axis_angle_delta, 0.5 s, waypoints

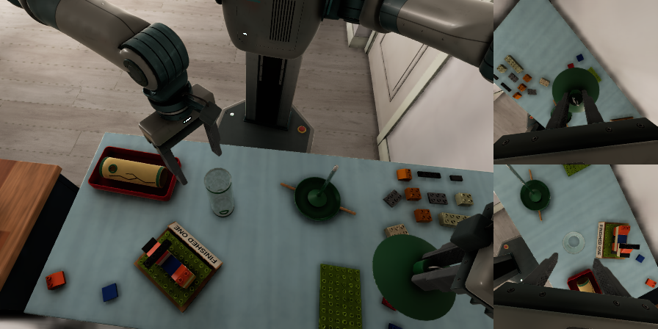R 616 -36 210, 6 11 -99, 87 -49 0, 88. L 735 394 276, 0 0 -100, 91 -42 0, 31. Camera 868 135 725, -47 -12 -87, -26 97 1

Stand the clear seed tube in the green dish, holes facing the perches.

right position: 0.3 2.7 1.4; rotation: 0.68 -0.44 -0.59 7.5
left position: 0.0 0.0 0.1; gripper: 0.0
